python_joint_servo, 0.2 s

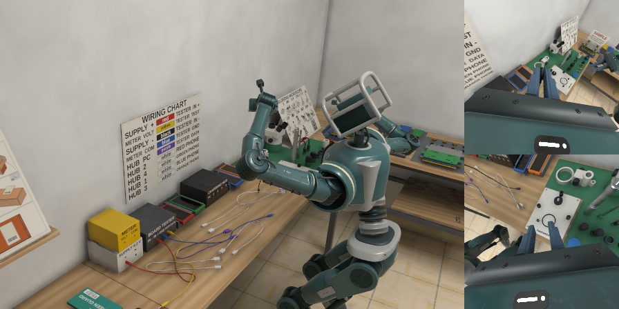R joints 115 120 -82 130 -64 82 -20, 292 -390 259, 54 39 -74, 59 -81 -1, 26. L joints 120 46 -77 110 -75 52 18, 441 27 468, 49 -75 -44, -84 -54 -2, 9. Torso joints 297. Base. Camera -373 1605 1087, 46 -78 -43, -85 -53 4
right.servo_j([2.010, 2.086, -1.429, 2.270, -1.112, 1.428, -0.348])
right.gripper.move(0.026)
left.servo_j([2.094, 0.800, -1.339, 1.913, -1.310, 0.916, 0.321])
left.gripper.move(0.009)
torso.move(0.297)
base.move(0.000, 0.000, 0.000)

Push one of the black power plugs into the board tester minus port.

right.servo_j([2.010, 2.087, -1.431, 2.271, -1.113, 1.427, -0.349])
left.servo_j([2.152, 0.762, -1.337, 1.826, -1.332, 0.880, 0.355])
left.gripper.move(0.000)
